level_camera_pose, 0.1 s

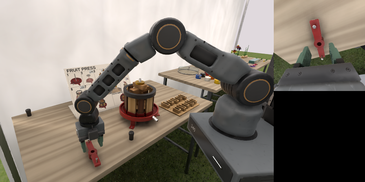R -165 435 481, 0 100 0, 86 0 51, 54. Base. Camera 500, 1 38 92, 100 -3 0
R459609370500600500586500551054 B500500500

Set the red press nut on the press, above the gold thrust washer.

R459610371500600500586500551054
